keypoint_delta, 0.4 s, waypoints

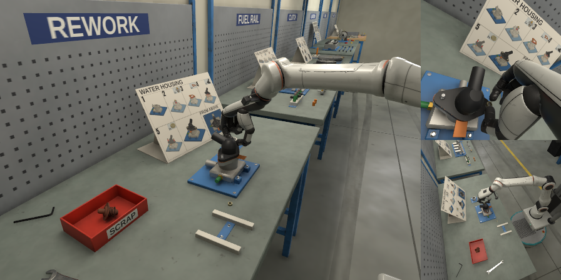R 88 416 849, 1 100 -1, -66 1 75, 3, tips 24 48 154, 25 84 156, 9 61 101, -14 57 89, -31 57 79. Base. Camera 1396, 0 43 90, 100 0 0

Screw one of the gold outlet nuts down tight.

R498498502502501508498501488t500500500i500500500m499501504r500500505l501500504 B500500500
